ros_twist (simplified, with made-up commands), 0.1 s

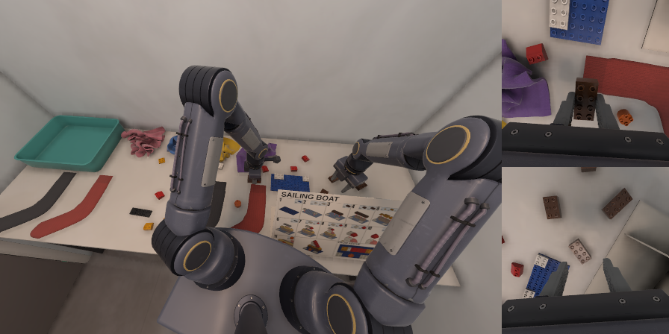R 493 -201 142, 0 0 -100, -70 -71 0, 54. L 429 150 84, 0 0 -100, -95 -31 0, 31. Base. Head 20 57. Camera 39 24 808, 51 19 -84, 35 -94 0

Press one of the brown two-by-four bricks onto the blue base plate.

right_twist: {linear: {x: 0.000, y: 0.000, z: 0.000}, angular: {x: 0.00, y: 0.00, z: 0.00}}
right_gripper: {position: 0.054}
left_twist: {linear: {x: 0.083, y: -0.224, z: -0.024}, angular: {x: 0.00, y: 0.00, z: 0.00}}
left_gripper: {position: 0.001}
cmd_vel: {linear: {x: 0.000, y: 0.000}, angular: {z: 0.00}}
head: {pan: 0.00, tilt: 0.00}
